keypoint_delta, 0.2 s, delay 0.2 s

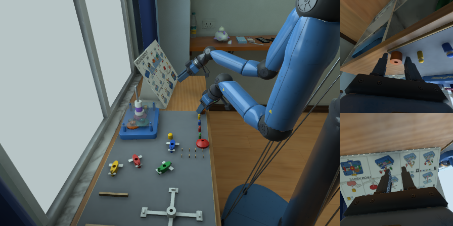R 39 534 1173, -75 66 2, -3 0 -100, 30. L 146 601 929, -32 87 38, -77 0 -64, 47. Base. Camera 1502, -2 55 83, 100 4 0

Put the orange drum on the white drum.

R500500500 L501504500532499527467499473 B500500500
